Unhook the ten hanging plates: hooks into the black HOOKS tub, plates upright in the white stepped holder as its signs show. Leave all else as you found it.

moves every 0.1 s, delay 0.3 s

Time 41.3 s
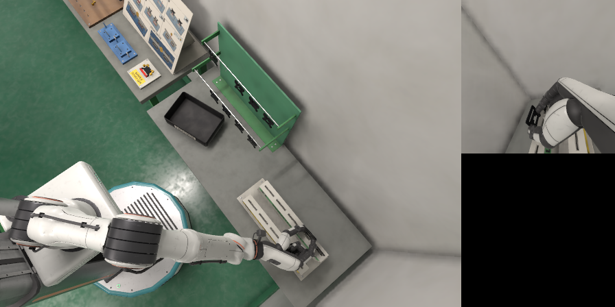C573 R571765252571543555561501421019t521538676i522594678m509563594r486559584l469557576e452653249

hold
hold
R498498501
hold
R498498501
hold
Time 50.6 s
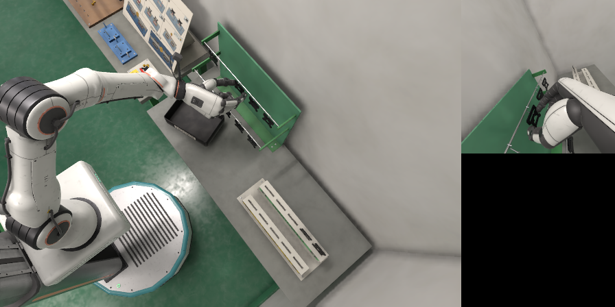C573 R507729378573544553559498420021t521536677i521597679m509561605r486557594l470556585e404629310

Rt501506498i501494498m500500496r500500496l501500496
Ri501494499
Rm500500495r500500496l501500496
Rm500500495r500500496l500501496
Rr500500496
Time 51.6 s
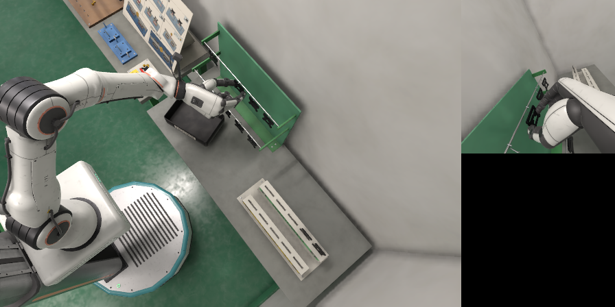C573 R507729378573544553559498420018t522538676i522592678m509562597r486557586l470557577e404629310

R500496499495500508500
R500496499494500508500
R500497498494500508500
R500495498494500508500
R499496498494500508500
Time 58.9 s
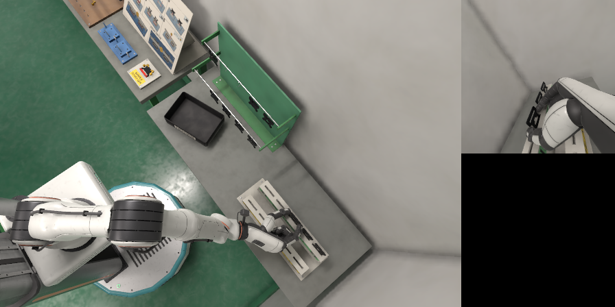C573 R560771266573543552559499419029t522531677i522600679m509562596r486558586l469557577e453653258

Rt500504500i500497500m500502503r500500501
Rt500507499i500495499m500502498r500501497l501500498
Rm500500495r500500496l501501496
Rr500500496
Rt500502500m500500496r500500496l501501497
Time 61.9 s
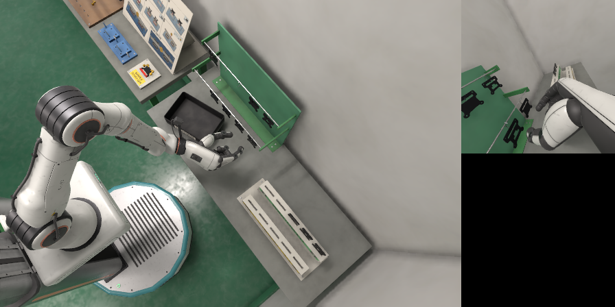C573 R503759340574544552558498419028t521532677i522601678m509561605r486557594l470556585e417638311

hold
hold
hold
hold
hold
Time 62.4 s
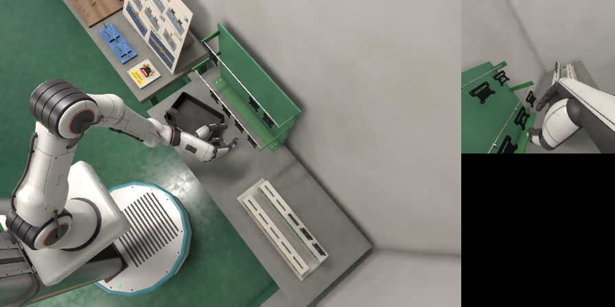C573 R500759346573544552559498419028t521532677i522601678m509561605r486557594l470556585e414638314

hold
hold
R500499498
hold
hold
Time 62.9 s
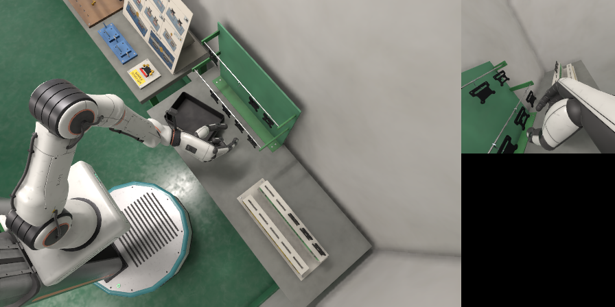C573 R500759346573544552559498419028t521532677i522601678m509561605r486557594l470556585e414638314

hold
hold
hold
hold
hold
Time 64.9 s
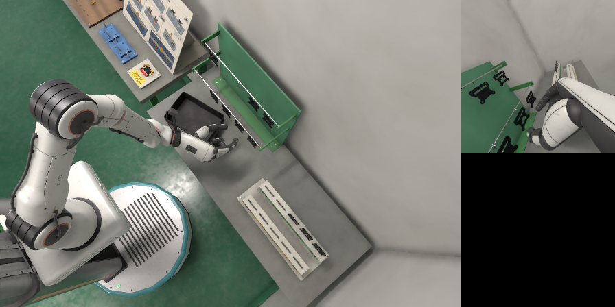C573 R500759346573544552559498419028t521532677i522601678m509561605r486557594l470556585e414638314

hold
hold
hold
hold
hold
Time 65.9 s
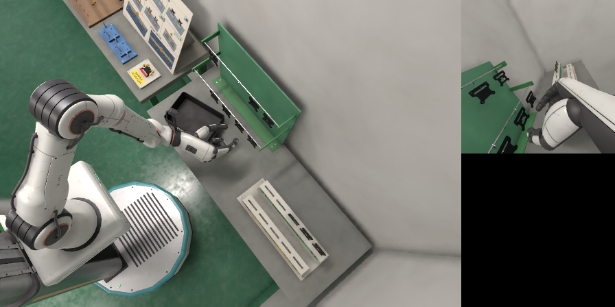C573 R500759346573544552559498419028t521532677i522601678m509561605r486557594l470556585e414638314

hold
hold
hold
R505499503
R511498508
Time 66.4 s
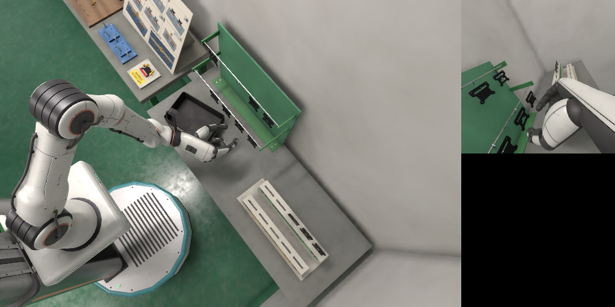C573 R500759346573544552559498419028t521532677i522601678m509561605r486557594l470556585e414638314

R513498510500499500500
R513498510
R512498508
R510499507
hold
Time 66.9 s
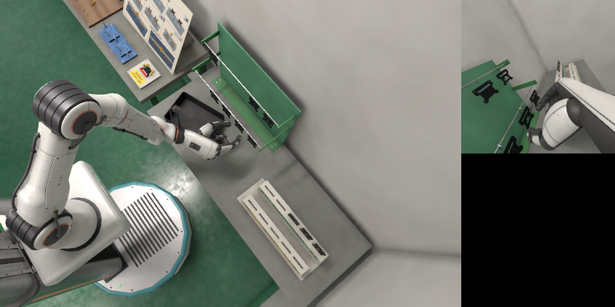C573 R503759349573544553559498419028t521532677i522601678m509561605r486557594l470556585e416639314

R501499500
hold
Rt500503500i500498500
Rt500505500i500496500
Rt500505500
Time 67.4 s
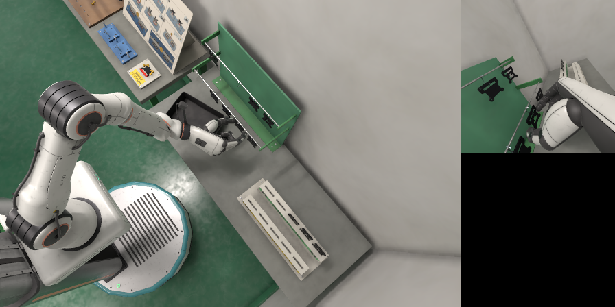C573 R508759353573544553559498420028t521532677i522601678m509561605r486557594l470556585e417640314

Rt500505500i500496500
Rt500504500i500496500
Rt500504500
Rt499499500i499499500
Rt500503499i500497499m500500499r500500499l500500499
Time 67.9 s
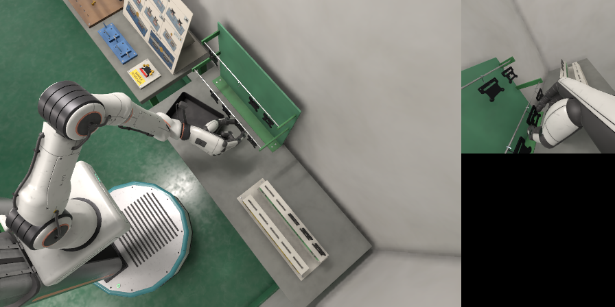C573 R508759353573544553560498420021t522537677i522597678m509561605r486557594l470556585e417640314

Rt500504499i500495499m500500496r500500496l500500496
Rt500506499m500499495
Rm500500495r500500496l501501496
Rm500500495r500500496l501501496
Rm500500496r500500496
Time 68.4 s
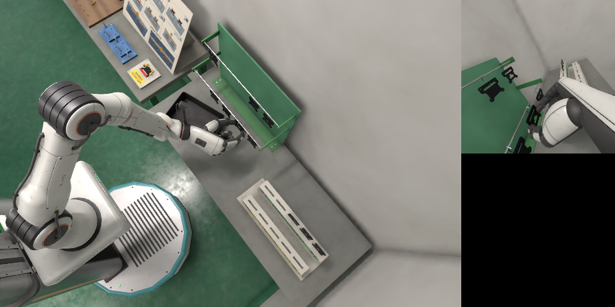C573 R508759353573544553560498420018t522539677i522595678m509562604r486557593l470556583e417640314

Rm500501496r500501496l500501497
hold
hold
Rr499502498
hold
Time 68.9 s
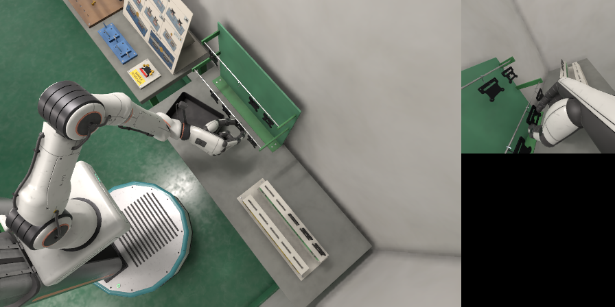C573 R508759353573544553560498420017t521540677i521595678m510562596r486557586l470557577e417640314

hold
hold
hold
R500497499495500506500
R500495499491500512500
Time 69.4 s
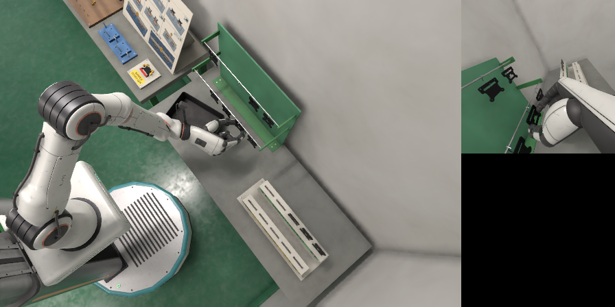C573 R508759353573544553560498420018t521540677i521595678m510562595r486559584l470558576e417640314

R500493498489500515500
R499494498489500515500
R498493498489500514500
R497494497490500514500
R496493496492500511500
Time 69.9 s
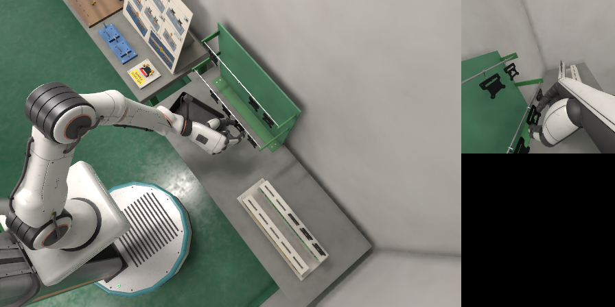C573 R507758352565559547560498420018t521540677i521595678m510562595r486559584l470558576e414634310

R495494496494500507500
R495493496
R496492496
R496491496
R497490497
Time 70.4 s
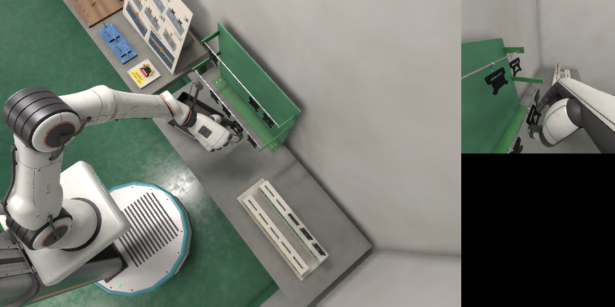C573 R505756350551579535560498420018t521540677i521595678m510562595r486559584l470558576e411628304

R495490495
R492491492
R490492485
R492496476501500499500
R506502468503500497500
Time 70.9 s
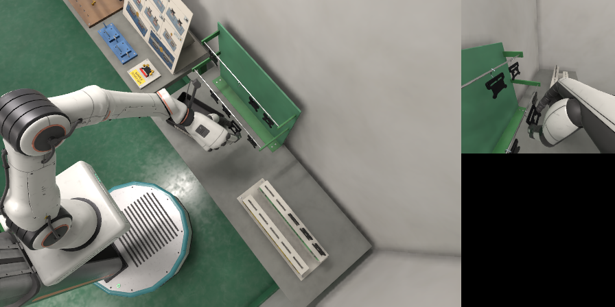C573 R503752349550579535560497420018t521540677i521595678m510562595r486559584l470558576e408625301

R521507461505500494500
R528510459505500493500
R529511459505500493500
R529510459505501493500
R529511458505501493500
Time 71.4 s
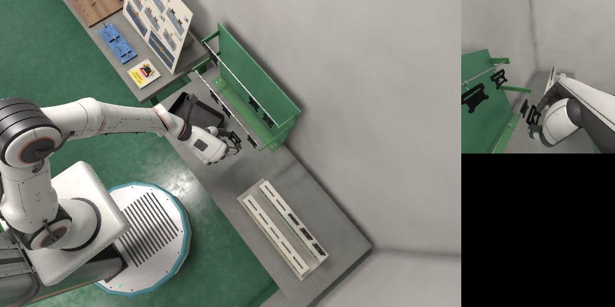C573 R505752335554575538560498420018t521540677i521595678m510562595r486559584l470558576e408622294

R529510459505501493500
R530510458505501493500
R530510459505501493500
R530510458506501493500
R529510459505501493500
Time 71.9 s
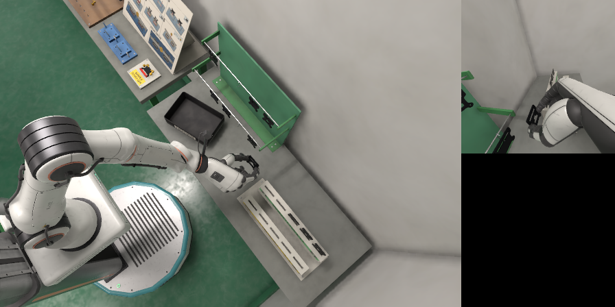C573 R522757314562564545560498420018t521540677i521595678m510562595r486559584l470558576e423627288

R529510459505501493500
R528510461505502493500
R526508465504502493500
R520506472503501495500
R513504481502501497500
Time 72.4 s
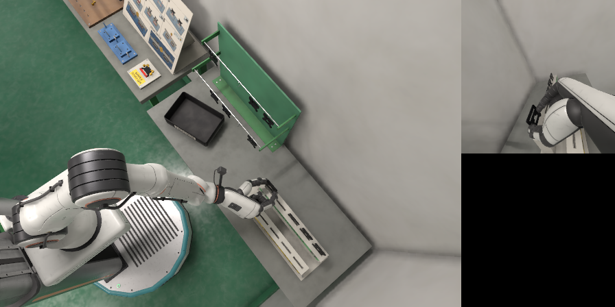C573 R539762292569551551560499420018t521540677i521595678m510562595r486559584l470558576e440638276

R506501490501501498500
hold
hold
hold
hold
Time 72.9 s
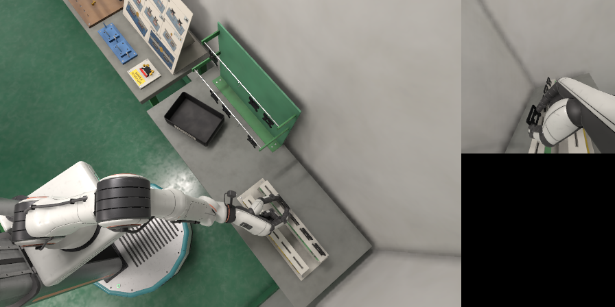C573 R549766280573543553559499419018t521540677i521595678m510562595r486559584l470558576e447646268

hold
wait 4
R499499501
hold
hold
hold
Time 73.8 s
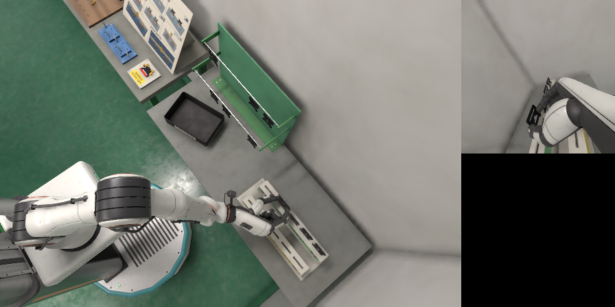C573 R549765280573543552559499419018t521540677i521595678m510562595r486559584l470558576e448646268

R499503499
R499507499501500500500
R499508499
R499507499
R499505500
R498505500t500503499
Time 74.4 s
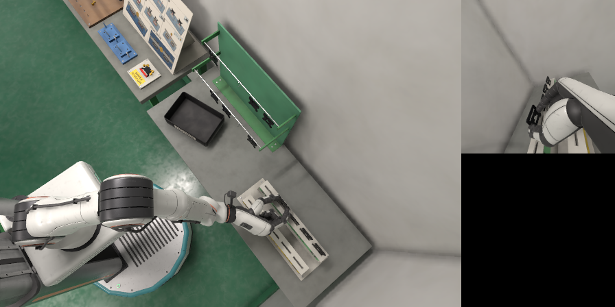C573 R549768280573543553559500419018t521540677i521595678m510562595r486559584l470558576e448647268

Rt500501500i500499500
R499500500t500499500i500501500
Rt500499500i500502500
Rt500498500i500502500
Rt500497500i500502500
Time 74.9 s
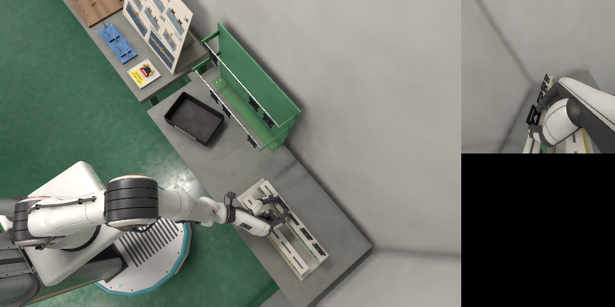C573 R549771280573543553559500419018t521539677i521596678m510562595r486559584l470558576e450650268

Rt500494500i500504500m500500502r500500502l500500501
Rm500498505r500498504l500499502
Rm499499508r500497505
Rm499500507r500498505l500500502
Rm500500503l500500502
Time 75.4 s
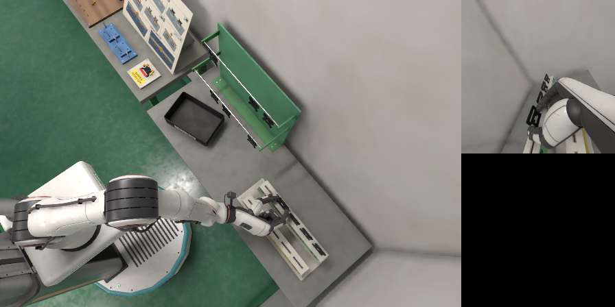C573 R549771280573543553559500419025t521534677i521600678m510562596r486559585l469558577e450650268

Rm500501503r500500503l500500502
Rr500500503l500500502
Rl501500502
Rr500501502l501500502
R498499499i500501500m500500501l501500502
R491498493l500499502
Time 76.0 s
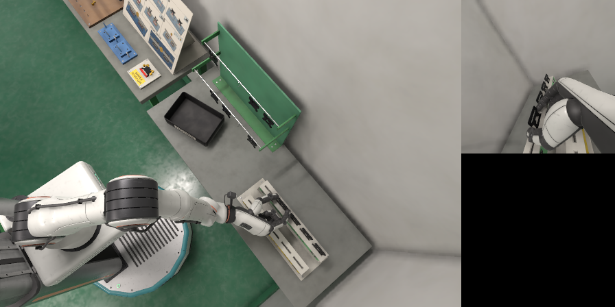C573 R549771280573543553559500419028t521532677i521602678m509562605r486556592l469557581e450650268

R483497489
R479494493
R480489504i500498500l501499501
R482481520
R483475534
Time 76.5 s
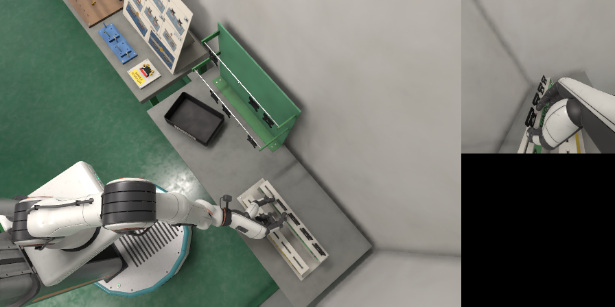C573 R544770277573543553559500419029t521532677i522603678m509562605r486557594l469556584e450649266

R483471541
R482469544
R481470545499499500500
R481469546
R482469546
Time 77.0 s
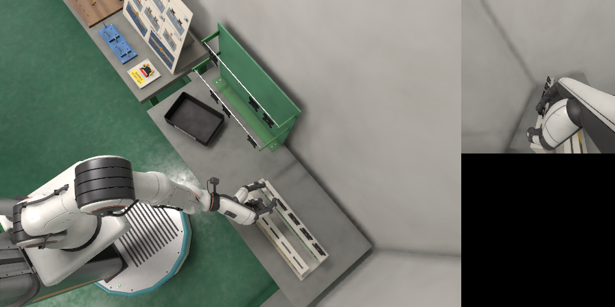C573 R535758291573543552558500419028t521532677i522601678m509562605r486557594l470555585e440638275

R484469545
R487470547
R491471548
R496474547
R500476545500499499500
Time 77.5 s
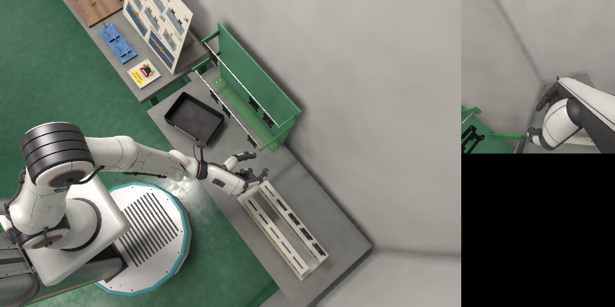C573 R525742315573544552558499419028t521532677i522601678m509562605r486557594l470555585e423626286

R501482535
R502488523500499500500
R501493511
hold
hold
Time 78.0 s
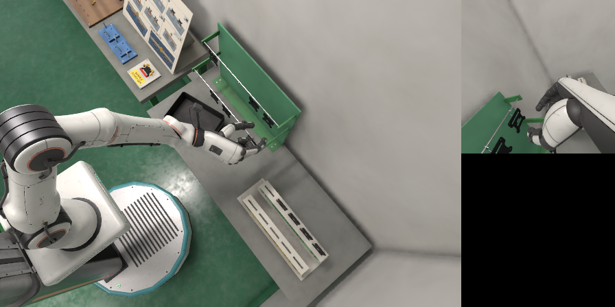C573 R523730338573544552558499419028t521532677i522601678m509562605r486557594l470555585e412622292

hold
hold
hold
hold
hold
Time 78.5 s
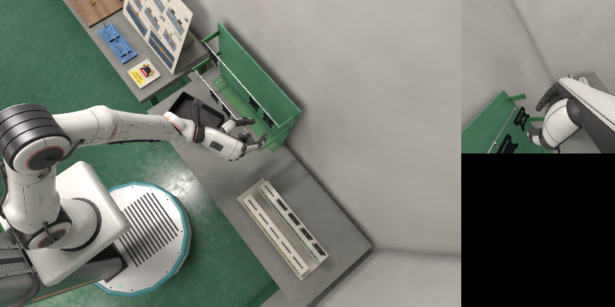C573 R524729340573544553559499419028t521532677i522601678m509562605r486557594l470555585e412622292

hold
R500499498
hold
hold
hold
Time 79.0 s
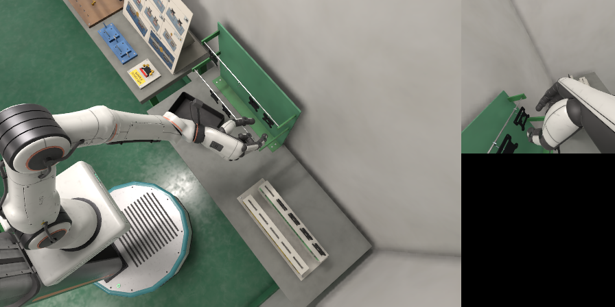C573 R524729340573544553559499419028t521532677i522601678m509562605r486557594l470555585e412622292

hold
hold
R504498504
R509497509
R512498512
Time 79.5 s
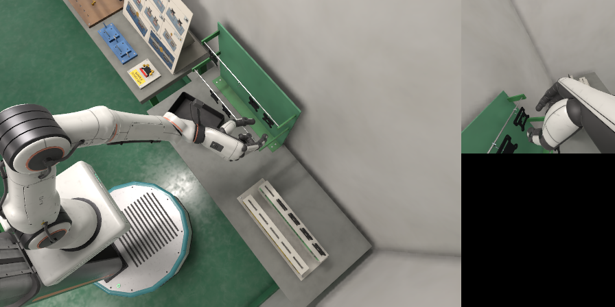C573 R524729339573544553559499419028t521532677i522601678m509562605r486557594l470555585e412622292

R512499511
R512498509
R510498507
R505499503
hold
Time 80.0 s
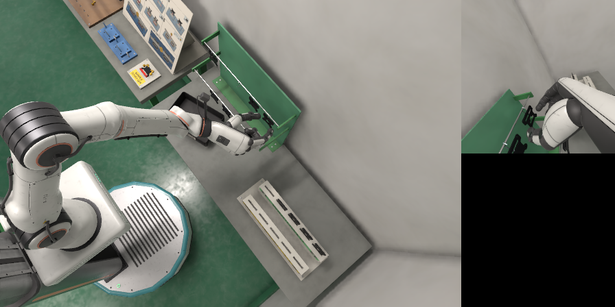C573 R529729345573544553559499419028t521532677i522601678m509562605r486557594l470555585e414624294

hold
Rt501503500i500497500
Rt501505500i500495500
Rt500505500i499495500
Rt500504500i499495500
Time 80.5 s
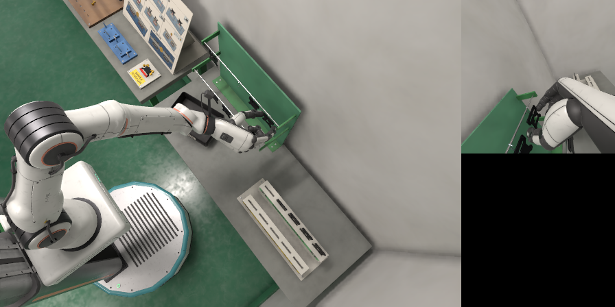C573 R531729347573544553559499419028t521532677i522601678m509562605r486557594l470555585e415626295

Rt500504500i500494500
Rt500504500i500494500
Rt500501499i500497499
Rt500504499i500494498m500500497r500501497l500501497
Ri501495498m500499495r500500496l501500496
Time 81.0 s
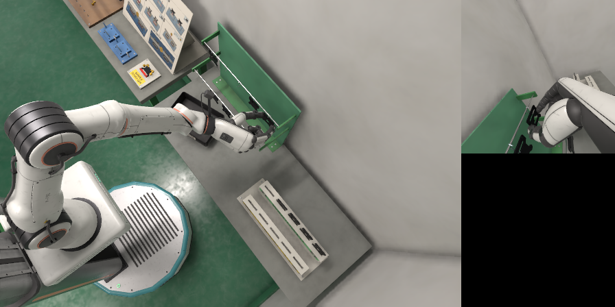C573 R531729347573544553559499419019t521538677i521595679m509562605r486557594l470555585e415626295

Rt501506499i501495499r500500496l501501496
Rt501507499m500500495r500500496l501501496
Rm500500495r500500496
Rt500506499r500501496l500501497
Rt500505499m500501497l500501498
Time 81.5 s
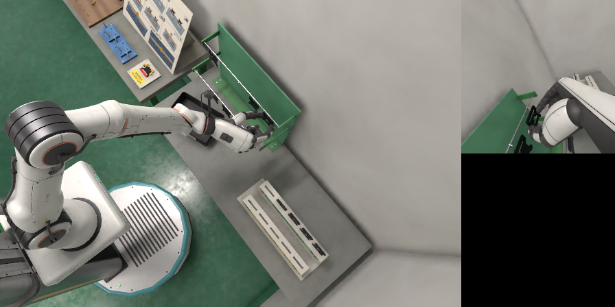C573 R531729347573544553559499419018t521538677i522593678m509561601r486557590l470556580e415626295

hold
Rm500501498r499502498l500500499
R500499499499500501500
R500497499495500506500
R500495499491500512500
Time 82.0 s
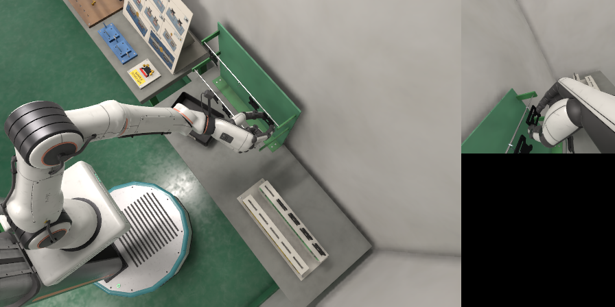C573 R531729347573544553559499419018t521539677i522594678m509562595r486558585l470558577e415626295

R499494499489500515500
R499493498488500515500
R498493498488500515500
R496493497489499515500
R495494496492499511500
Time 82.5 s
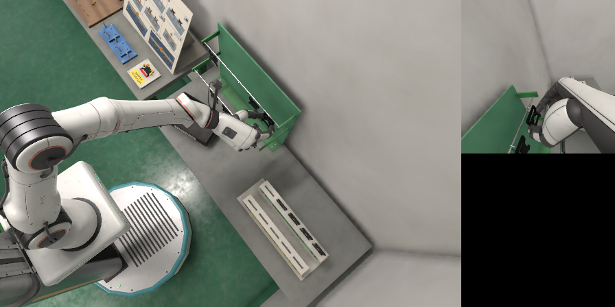C573 R531728346564562545559498419018t521539677i522594678m509562594r486559584l469558576e412623293

R495494496494500507500
R495494496497500504500
R496492497
R497491496
R497491496
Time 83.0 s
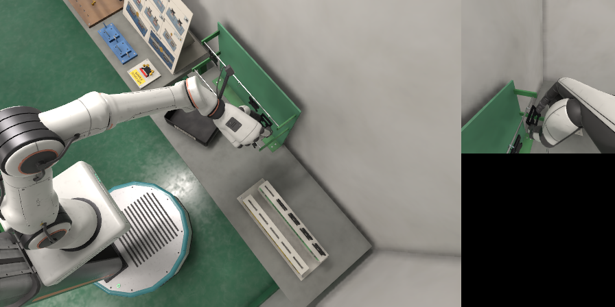C573 R528726344549580534560498420018t521539677i522594678m509562594r486559584l469558576e410621290

R494490495
R492491492
R490497483
R491504474501500499500
R502517466502500497500
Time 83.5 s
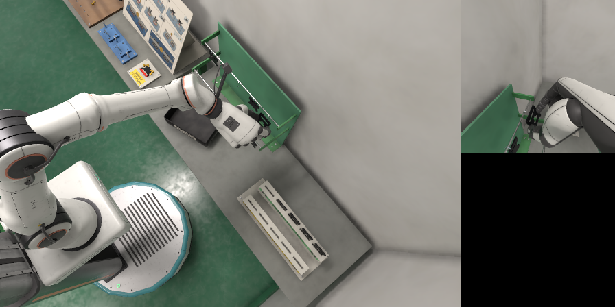C573 R526721342549580534560498420018t521539677i522594678m509562594r486559584l469558576e407618288

R515529462503500496500
R521535460504500496500
R520535460504500495500t502505499i500495499
R517537459504501494500
R514537461505501493500
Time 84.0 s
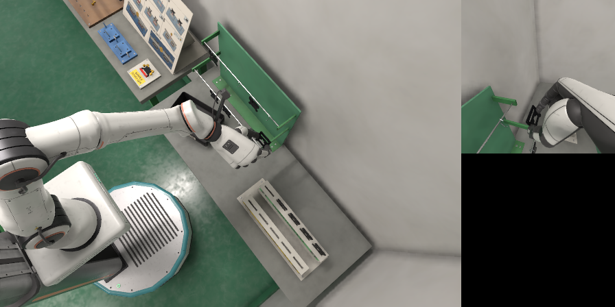C573 R528730326552577537560498420018t521539677i522594678m509562594r486559584l469558576e407617283

R510535465506501491500
R505531470507501490500
R503530473508501489500
R501534471509501487500
R500535472510500487500t499505499
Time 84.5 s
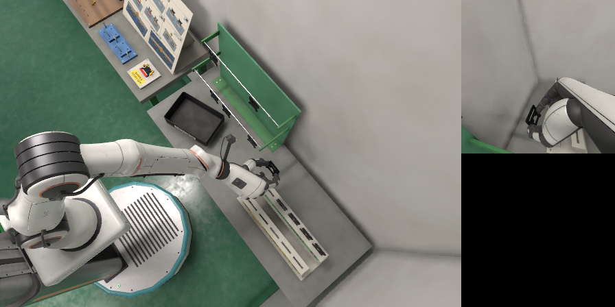C573 R537749307560567544560498420018t523539677i521594678m509562594r486559584l469558576e422624281

R498529478509500489500
R498519485506500492500
R498508493
R499501498
R499499500500501500500
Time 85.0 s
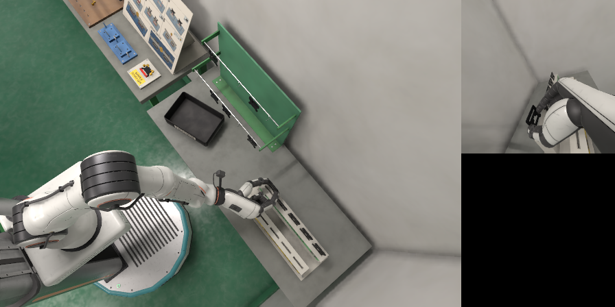C573 R539764294572545553560499420018t522539677i521594678m509562594r486559584l469558576e442640278

R499499500
hold
hold
hold
hold
hold
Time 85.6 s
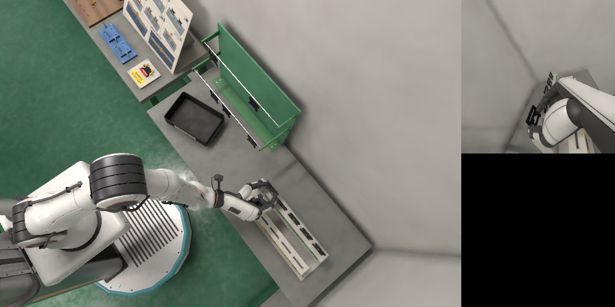C573 R539765293573543553559499420018t522539677i521594678m509562594r486559584l469558576e444644277

hold
R499499500
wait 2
R499503499500500499500
R499507499
R498509499
R499506499
R499506499
R499505500t500504499i500496499
R499502500t500501500i500499500
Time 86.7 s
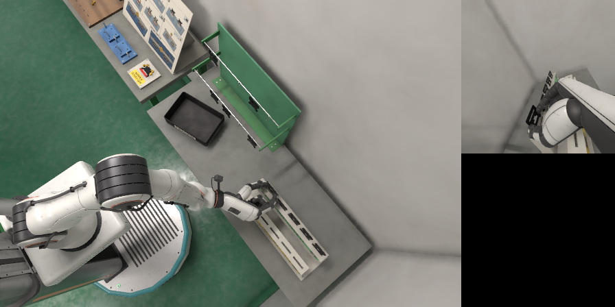C573 R539768293573543553559498420018t522539677i521594678m509562594r486559584l469558576e446647278

R499500500t500499500i500501500
Rt500499500i500501500
Rt500498500i500502500
Rt500498500i500502500
Rt500495500i500505500m500500502r500499502l500500501
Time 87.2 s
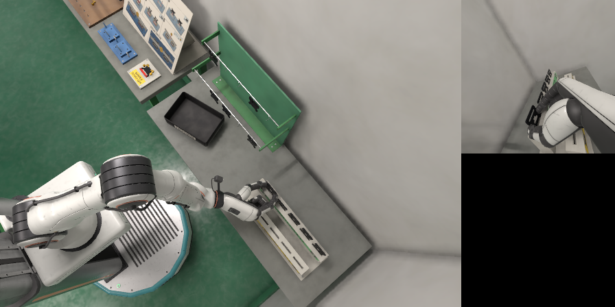C573 R539771293573543553559498420019t522538677i521595678m509562594r486559584l469558576e448649278

Rm500500503r500499503l500499502
Rl500500504
Rm500500503r500500503l500501504
Rm500500503r500500503l500501504
Rm499500503r500500503
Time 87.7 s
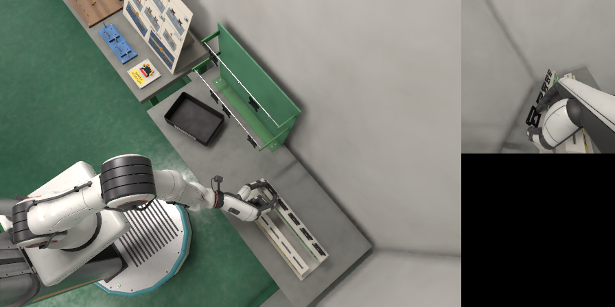C573 R539771293573543553559498420027t521533677i521599678m509562596r486558586l469557577e448649278

Rm499500503r500500503l501499502
Rm500500503r500500503
Rm500500503l501499501
R498499498m500500503r500499502l501499501
R491498493m500500503
R484497489r500499501l501499501
